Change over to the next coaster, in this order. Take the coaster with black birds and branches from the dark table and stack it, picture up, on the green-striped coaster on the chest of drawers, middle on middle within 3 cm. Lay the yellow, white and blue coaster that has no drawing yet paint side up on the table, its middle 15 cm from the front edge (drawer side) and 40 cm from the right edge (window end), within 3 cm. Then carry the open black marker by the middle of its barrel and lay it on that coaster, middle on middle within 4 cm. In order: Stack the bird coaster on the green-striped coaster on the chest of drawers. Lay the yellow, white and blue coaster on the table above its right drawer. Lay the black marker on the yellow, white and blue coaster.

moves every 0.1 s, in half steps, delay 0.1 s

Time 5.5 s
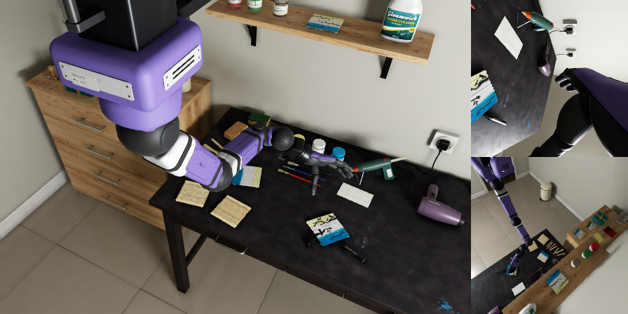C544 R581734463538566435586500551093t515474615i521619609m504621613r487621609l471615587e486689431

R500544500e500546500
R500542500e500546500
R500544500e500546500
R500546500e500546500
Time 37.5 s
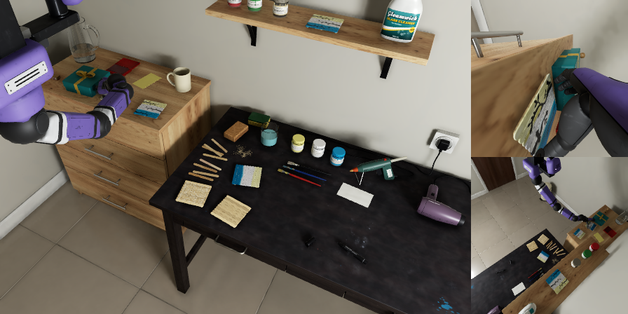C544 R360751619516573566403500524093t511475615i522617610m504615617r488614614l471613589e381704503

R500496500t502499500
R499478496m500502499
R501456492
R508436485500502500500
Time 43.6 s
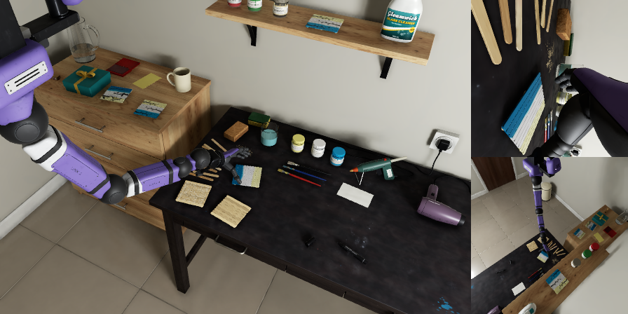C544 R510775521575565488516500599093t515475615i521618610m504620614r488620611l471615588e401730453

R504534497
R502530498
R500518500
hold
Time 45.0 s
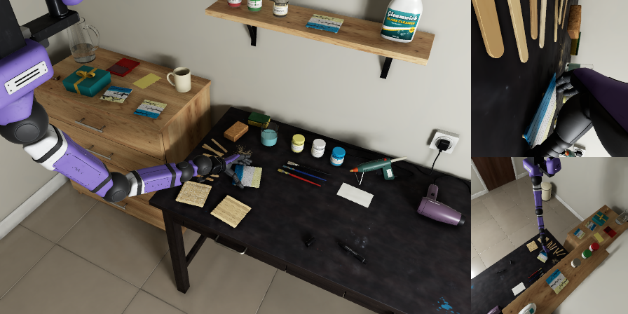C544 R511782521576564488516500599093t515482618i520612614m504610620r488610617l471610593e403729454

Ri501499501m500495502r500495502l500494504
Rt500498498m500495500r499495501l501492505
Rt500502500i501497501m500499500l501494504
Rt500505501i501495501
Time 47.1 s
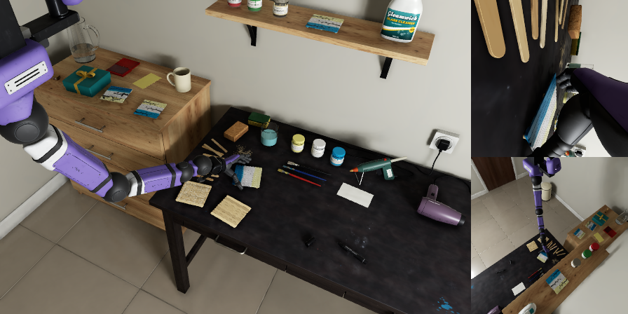C544 R511782521576564488516500599093t515475615i521619609m504619614r487620610l471615588e403729454

hold
hold
hold
R500498500
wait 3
Rt500506502i500495504m500495504r500493505l501495504
hold
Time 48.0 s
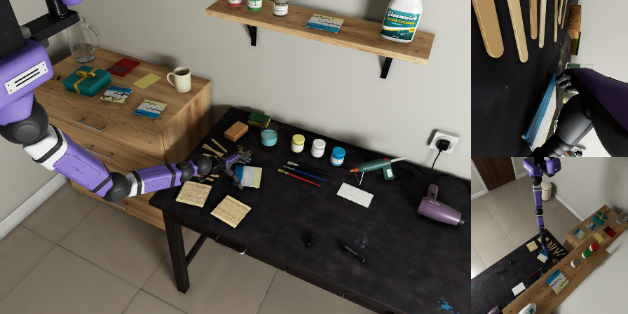C544 R511782521576564488516500599093t515474615i521618610m504619614r488621610l471615588e403729454

Ri500495504m500495504r500492505l500495504
Rt500504502i500494504m500494504r500491505l500495504
Rt500503502i500493504m500494504r500492504l500495504
Ri500492504m500494503r500493503l500495504
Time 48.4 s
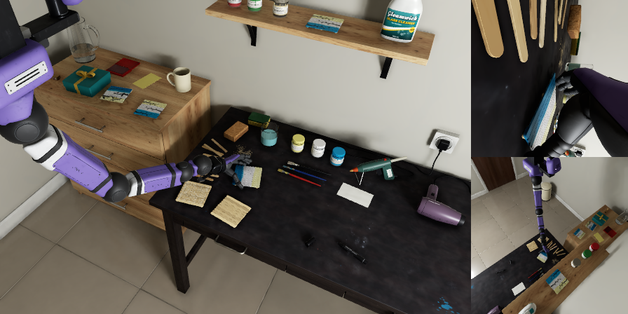C544 R511782521576564488516500599093t515480617i521613614m504613619r488612616l472609593e403729454

Rt500503501m500494503r500493501l500495503
Rt500498499i501498501m500494502l500496503
Rm500494501r499495500l500496502
Rm500495500r499495500
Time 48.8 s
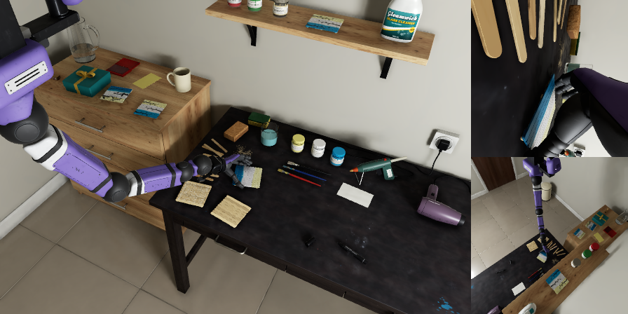C544 R511782521576564488516500599093t515481618i520609617m504606623r488602619l472602598e403729454

Rm500495500r500495500l500498501
Rm500495500r500495500l500500501
Rm500494500r500495500
Rm500495500r500495500
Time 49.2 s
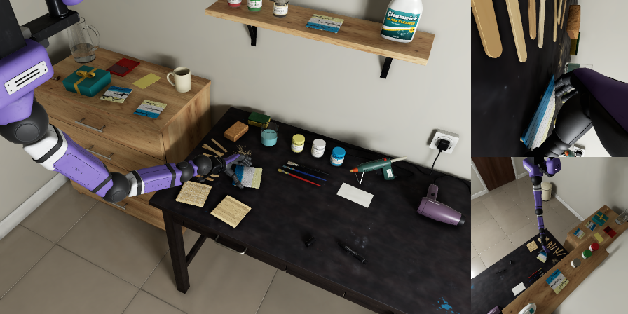C544 R511782521576564488516500599093t515480617i521609617m504600623r488596619l472600599e403729454

Rm500495500r500495500l500499501
Rm500494500r500495500l500497502
Rt500502500i501497501m500499500r500504500l500495502
Rt500506502i501495502r500506500
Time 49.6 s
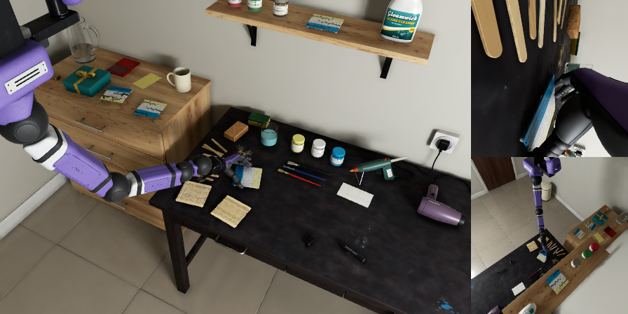C544 R511782521576564488516500599093t515479617i521609617m504595623r487590619l472599600e403729454

hold
Rm500497500r500502500
hold
hold
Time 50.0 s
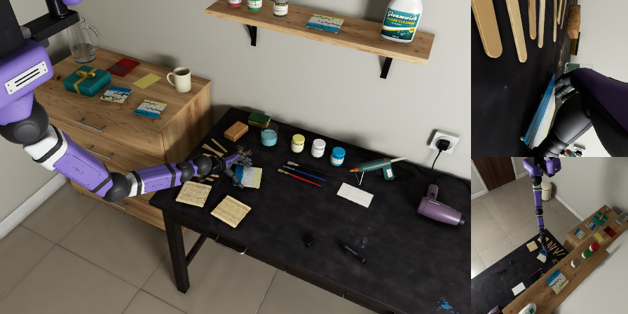C544 R511782521576564488516500599093t515482618i520608617m504597623r487596619l472595601e403729454

R500504500
R500506500
R500510500
R500512498
R500512498
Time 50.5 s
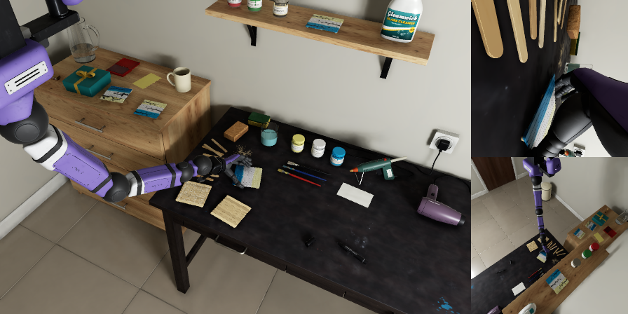C544 R511782521576564488516499599093t515482618i520608617m503597622r487596619l472595601e403729454

R500510498
R500502498
R500492498
R500482498t501502500
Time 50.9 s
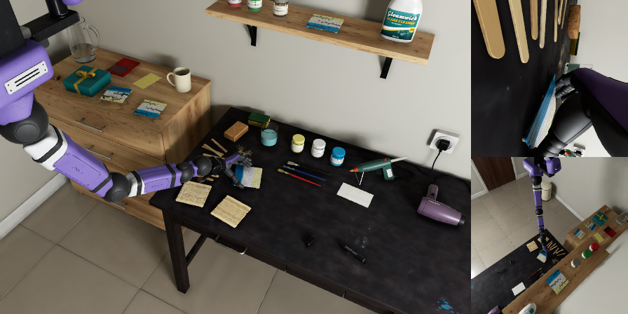C544 R511782521576564488516499599093t514482618i519608617m503597622r487596619l472595601e403729454

R500470500
R502452500
R507438493
R521442465500506500500
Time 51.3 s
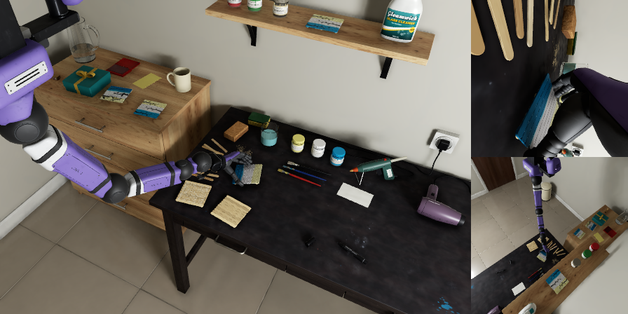C544 R511777521576564488516500599093t516482618i521607618m504597622r487596619l472595601e402729453

R535454434500512500500
R546470412500516502500
R549482408500516502500
R551486405500518500500
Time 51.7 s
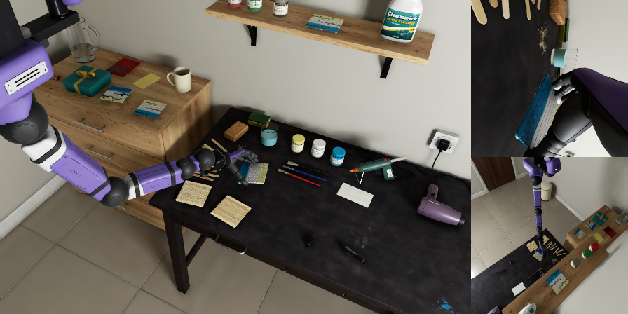C544 R517767510574565483522500597093t516482618i521607618m504597622r487596619l472595601e403730450

R549488406500518500500
R547488406500518502500
R549488408500516502500
R547488410500516500500
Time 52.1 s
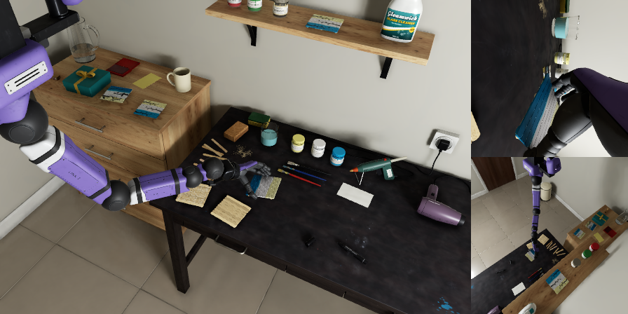C544 R527764490571565474534500594093t516482618i521607618m504597622r487596619l472595601e406729445

R544490417500514500500
R535492434500512500500
R525494452500510500500t499502500i499498501m501495501
R513496476
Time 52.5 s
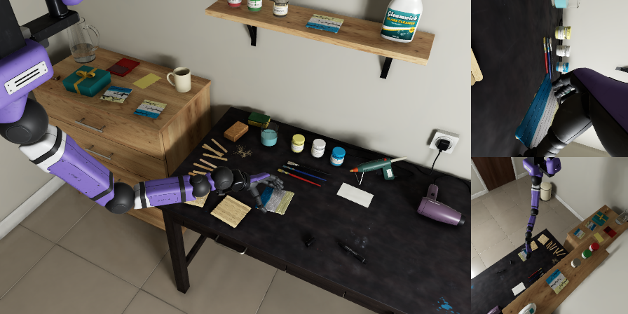C544 R536762473568566467543500590093t516482618i521607618m504597622r487596619l472595601e411728442

R505498491
hold
hold
B500499500
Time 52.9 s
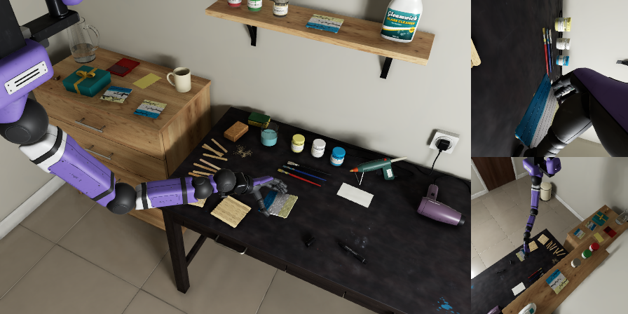C544 R537762469567566466545500589093t516483618i521607618m504598623r487596619l472595601e412727441

Rm500496500 B500495500
Rt500504502i501496501m499498499r500498500l500498501 B500488500
Rt500503503m499498499r500497500l500507497 B500479500
Rt500504504i501496502m500495500r500495500l500506498 B499470500
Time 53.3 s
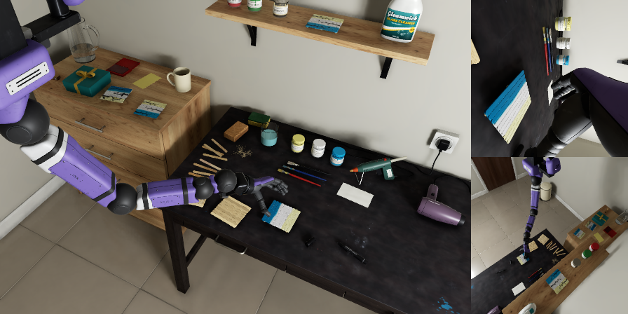C544 R539762469567566466545500589093t515485618i521604619m504593623r487595619l472595602e414727440

Rt500503502i500499500m500495500r500495500 B499462500
Rt500505501m500495500r500495500l500499500 B500454500
Rt500506500i500499500m500495500r500495500l500497502 B501505500
Ri500496501m500495500r500495500l500499501
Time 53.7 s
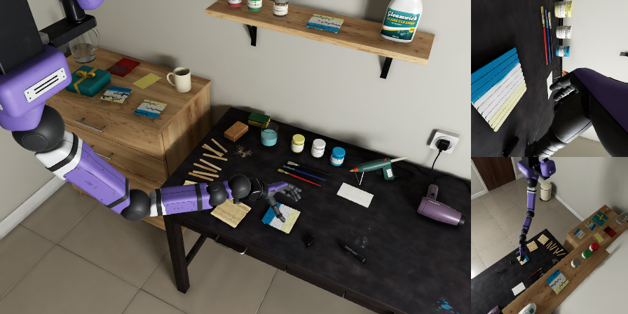C544 R552762462567566466545500589090t515489621i521601620m504587623r487590619l472600599e427727434

Rt500502500i500499500m500495500r500495500l500501500
Rt500507501i500501500m500495500r500495500l500499500
Rm500495500r500495500l500497502
Rt500506500m500495500r500495500l500498501
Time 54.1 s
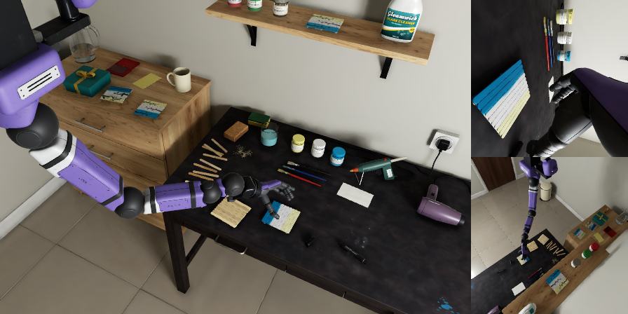C544 R547761464568565466546500589081t515495622i521599620m504581623r488584619l472599600e421727437

Rt500504500i500499500m500495500r500495500l500502499
Rt500504500i500496501m500495500r500495500l500499500
Rt500505500i500497501m500495500r500495500l500497502
Rt500505500i500501500m500495500r500495500l500498501
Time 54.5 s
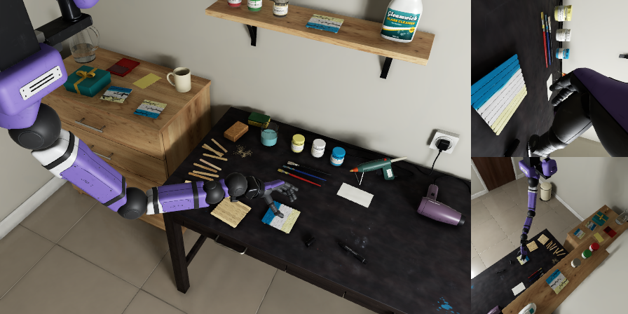C544 R547761465567566466545500589071t515502622i521599620m504575623r488578619l472598601e421727437

R500500500t500505500m500495500r500495500l500503498
Rt500505500i500497501m500495500r500495500l500499500
Rt500505500m500495500r500495500l501497502
Rt500505500m500495500r500495500l500498501
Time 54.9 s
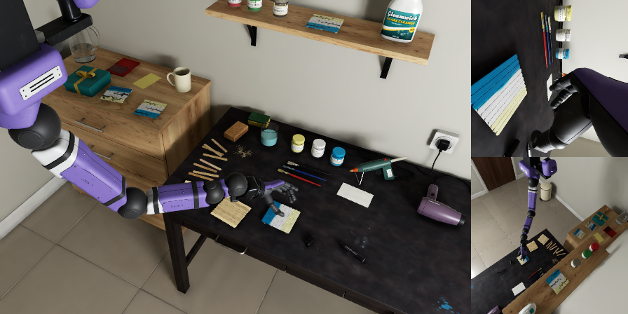C544 R547762465567566466545500589061t515508622i521599621m504569623r488572619l472597601e421727437

Rt500505500i500495501m500495500r500495500l500504498
Rt500504500i500495501m500495500r500495500l500499500
Rt500504500m500495500r500495500l500496502
Rt500504500i500494501m500495500r500495500l500498501
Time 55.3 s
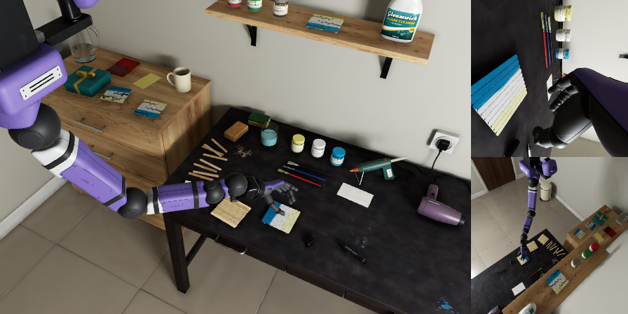C544 R547762465567566466545500589049t515513622i521592622m504563623r488566619l472597601e421727437

Rt500504500i500491501m500495500r500495500
Ri500493500m500495500r500495500l500497501
Rt500503500m500495500r500495500
Rt500505500i500497500m500495500r500495500
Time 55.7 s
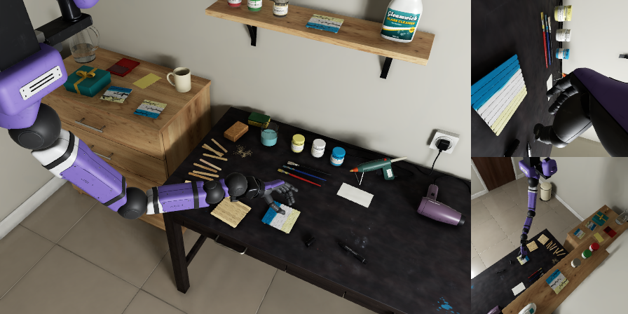C544 R547762465567566466545500589038t515518622i521584623m504557623r488559620l472594603e421727437

Rt500505500i500494500m500496500r500495500l500499500
Rt500505500i500494500r500495500
Rt500505500l500501500
Rt500506500i500495500l500510496
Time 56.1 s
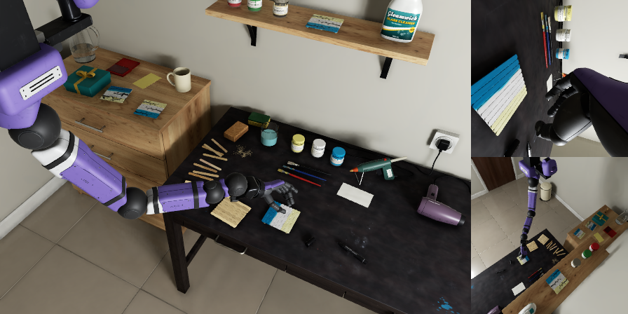C544 R547762465567566466545500589028t515522622i521578623m504552623r488553620l472590604e421727437

Rt500506500i500495500l500513494
Rt500506500
Rt500506500i500496500
Rt500505500i500496500
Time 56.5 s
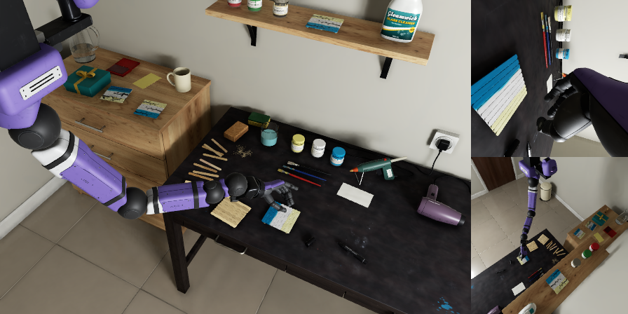C544 R547762465567566466545500589018t515529622i521573623m504551623r488551620l472601598e421727437

Rt499505500i500496500
Rt499505500i500496500
Ri500496500
Rt500504500i500496500
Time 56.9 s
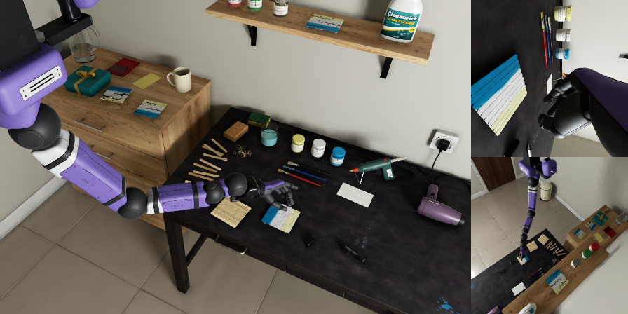C544 R547762465567566466545500589010t515535622i521568623m504551623r488551620l472603597e421727437

Rt500504500i500496500
Rt500504500i500496500
Rt500504499i500495499
R498500502t500493500i500499500m500511500r500508500l499482508
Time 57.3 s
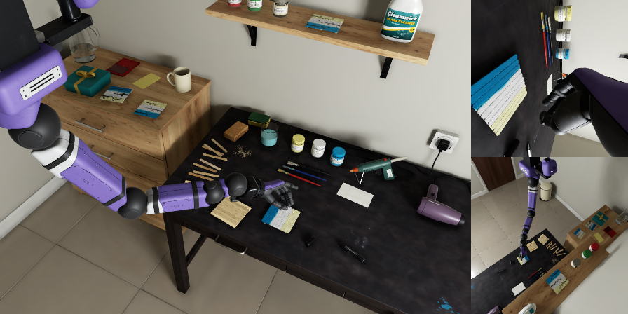C544 R547762465567566466545500589003t515540622i521563623m504551623r488551620l472603597e421727437

R489504510t500484499i500509500m500518500r500516500l501474510
R479510519500502500500t500476500i500517501m500526500r500525500l501481507
R468516531500504500500t500471500i500522500m500525500r500527500l501500500
R467516535500504500500t500473500i500525498m500527500r500524501l501510497
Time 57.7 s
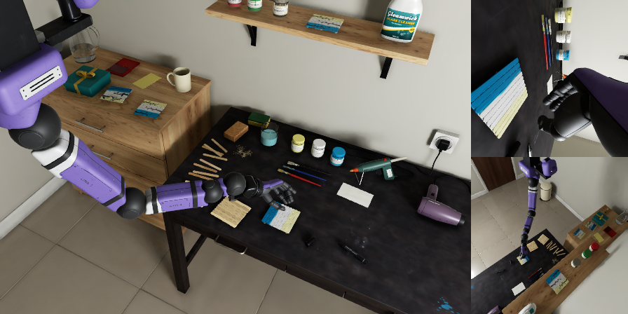C544 R545762467567566466546500589026t515528622i521569624m504568623r488566620l472582606e420728437

R469514533500504500500t500475500i500526496m500525500r500530499l500519492
R475510524t500475496i500523493m500528495r500530495l500520489
R486506514500502500500t500475494i500522490m500527490r500529489l499520487
Rt500479493i500516492
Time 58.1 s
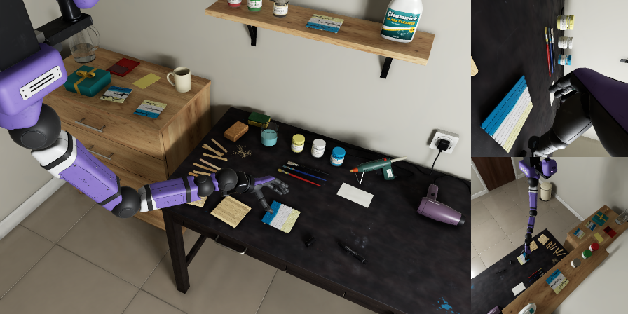C544 R539765473566566464548500588090t515495622i521600620m504601623r487602620l472599600e415730440

Rt499488495i500512492l500506495
Rr500503498l499505496
R502504498t500498498
R507518493500500498500t501499499
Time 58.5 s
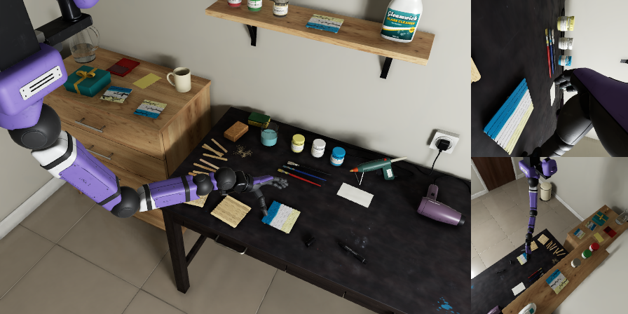C544 R538766474566566464548500587093t514476615i521617611m504620614r487620610l472612590e414730440

R514534488497500496500l500501499
R518548485497500496500t500498499
R520550485499500496500
R514546488
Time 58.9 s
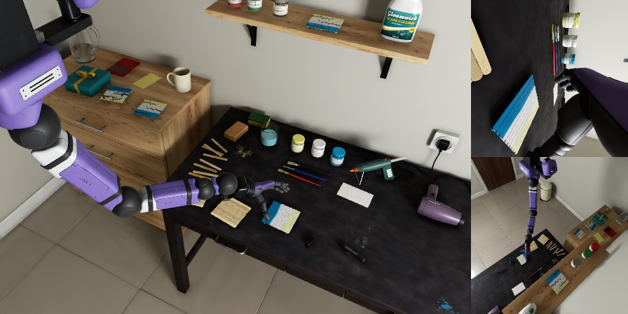C544 R541771472567564463549500587093t515477615i521618610m504620614r487620610l471615588e416729440

R509538491500500498500
R504534497
R500528500
R500516500
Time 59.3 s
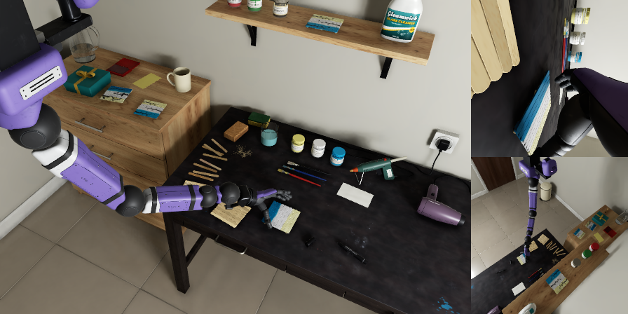C544 R543780470568563463549499587093t514475615i521618610m504620614r487620610l471615588e419728440

hold
hold
Rt501500500i500498501l500499501
Rt501506502i500494504m500495504r500496503l500495504
hold
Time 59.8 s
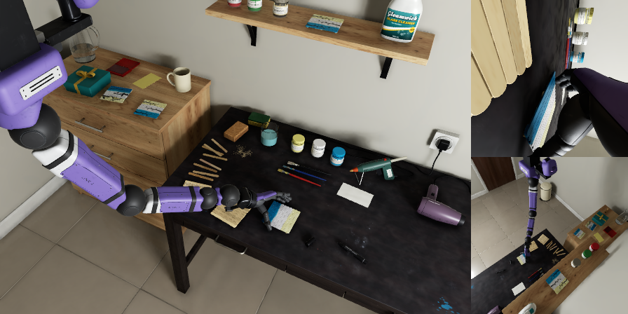C544 R543782470568563463549499587093t514475615i521617610m504620614r487620610l471614588e419728440

Ri500495503m500495503r500496503l500496504
Rt500504502i500495503m500494503r500495503l500495504
Ri500495503m500495503r500495503l500495504
Rm500496503r500496503l500495503
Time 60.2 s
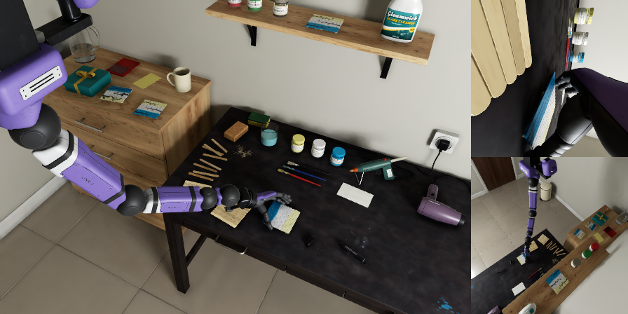C544 R543782470568563463549499587093t515482617i521611615m504613618r487614614l471608594e419728440

Ri501500500m500496503r500496502l500495503
R498502500t500497499m500495503r500496503l500496503
Ri500501499m500495502r500495503l500496503
Rm500494502r500496502
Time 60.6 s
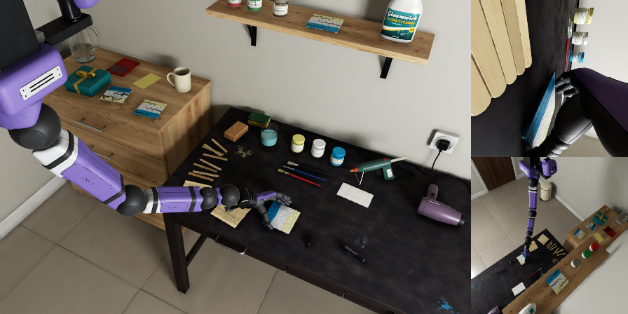C544 R543782470568563463549499587093t515481618i521610615m504607622r488609618l471602598e419728440

Rt500499499m500495500r500493501l501497501
Rm500494500l501498501
Rr500494500
Rm500494500r500495500l500501500
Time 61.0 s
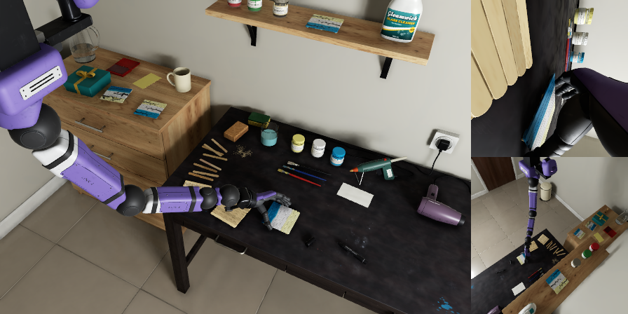C544 R543782470568563463549499587093t515479617i521610615m504601623r488602619l472599600e419728440

Rm500494500r500494500
Rm500494500r500494500l499500500
Rm500494500r500495500l500497501
Rt500502501m500499500r500503500
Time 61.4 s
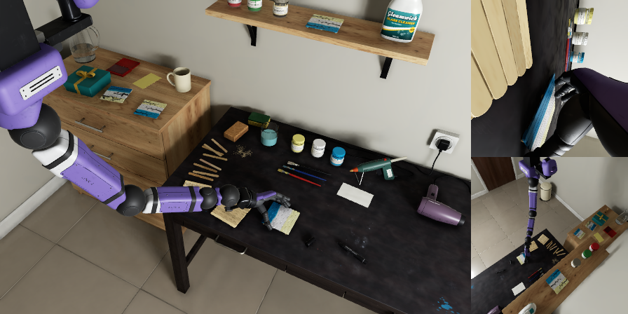C544 R543782470568563463549499587093t515479616i521610615m504595623r488595619l472599600e419728440

Rt500505502i500499501
hold
Ri500498501m500496500r500501500l500500501
Rt500503501i501497501m500494501r500499500l500499501
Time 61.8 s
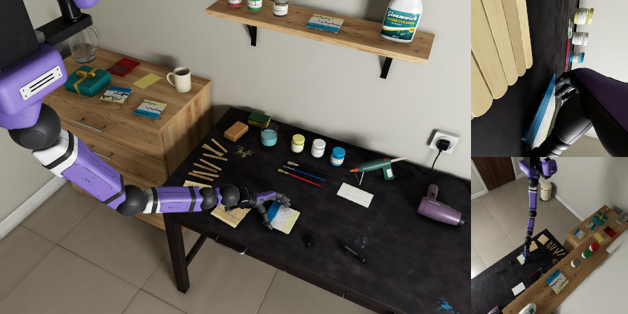C544 R543782470568563463549499587093t515482618i520610615m504597622r488598619l472597600e419728440

hold
hold
R500504500
R500506500
R500510498
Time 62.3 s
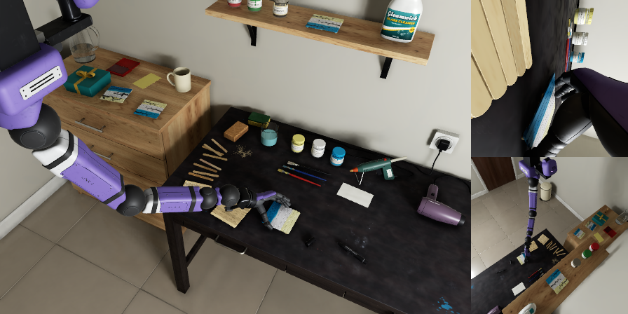C544 R543782470568563463549499587093t515482618i521609616m504597623r488597619l472596601e419728440

R500512498
hold
hold
R500502498
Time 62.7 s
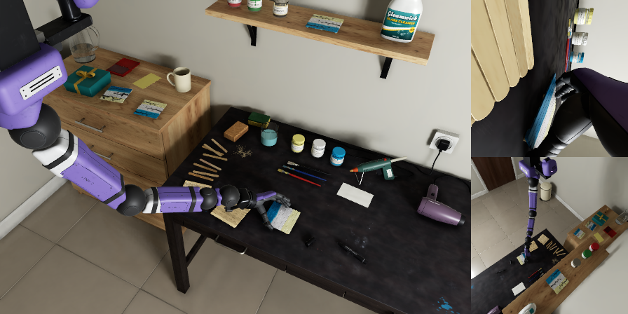C544 R543782470568563463549498587093t513482618i519609616m503597623r488597619l472596601e419728440

R500494498
R500484498
R500476498
R500462500
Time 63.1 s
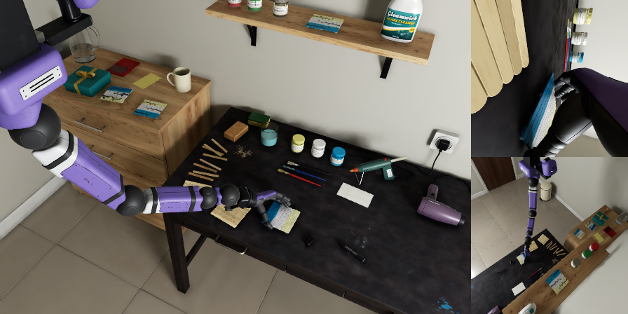C544 R543780470568563463549499587093t515482618i521608616m503597623r488597619l472596601e419728440

R502448500500500502500
R507434493501498504500
R516428483501496504500
R522440474501494504500
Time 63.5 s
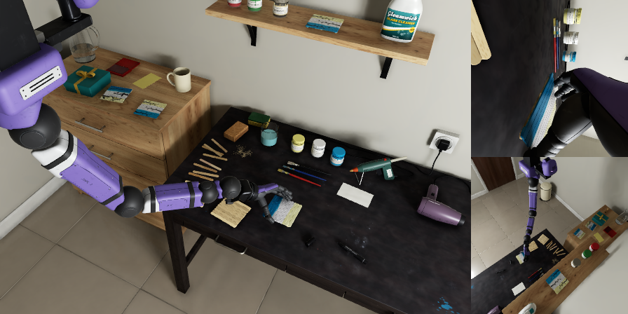C544 R543769469567564464548500588093t515482618i521608616m503597623r488597619l472596601e418728439

R522458472501494504500
R513478482
hold
hold
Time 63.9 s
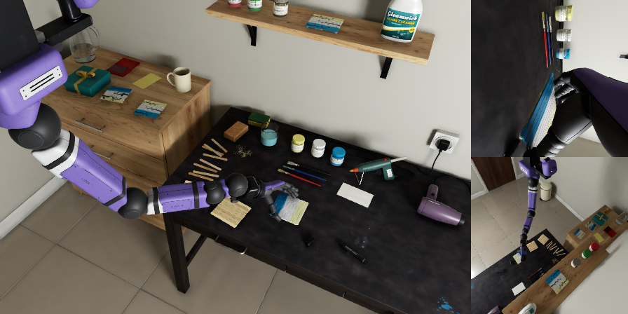C544 R547762465567566466545500589093t515482618i521608616m503597623r488597619l472596601e422727436

hold
Ri499500500m501494500
B499495500
B499487500
